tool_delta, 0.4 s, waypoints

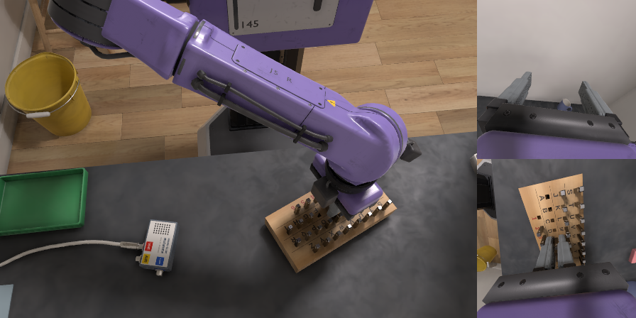R 132 604 216, 0 100 0, 50 0 -87, 12. L 371 247 143, -29 7 -95, -90 -34 25, 94. Camera 663, -3 89 45, 100 4 0

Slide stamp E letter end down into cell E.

R499494440494501500500 L500500500
